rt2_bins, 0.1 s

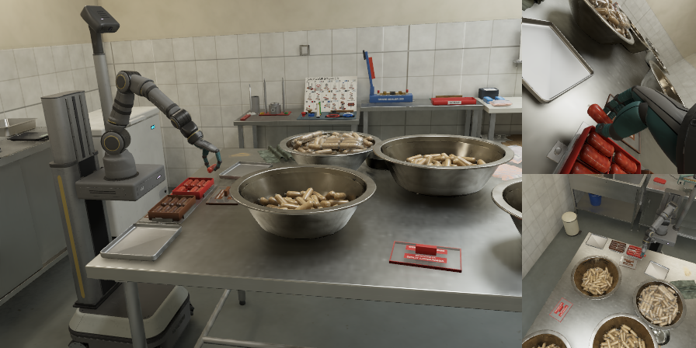R 527 -104 938, 0 0 -100, 100 -7 0, 17, tips 13 25 105, 18 55 105, 3 54 106. Base. Camera 1143 -1673 1433, -25 92 -30, 97 24 -6

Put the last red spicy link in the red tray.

0 118 110 129 127 129 132 246 128 128 128 128 128 128 128 128 128 128 128 128
